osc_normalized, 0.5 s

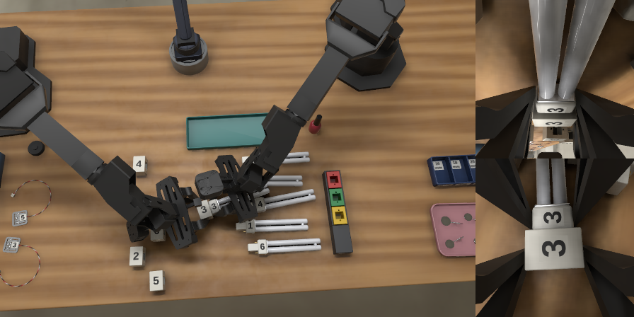R 424 -16 12, -10 49 -87, 98 22 1, 44. L 416 19 20, 18 -55 -81, 97 23 6, 35. Camera 621 38 882, -34 5 -94, 14 99 0

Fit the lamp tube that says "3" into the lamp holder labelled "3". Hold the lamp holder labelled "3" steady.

[0.001, -0.008, 0.005, -0.003, 0.011, -0.008, -0.56, 0.005, 0.010, 0.003, 0.021, 0.010, 0.013, -0.31]
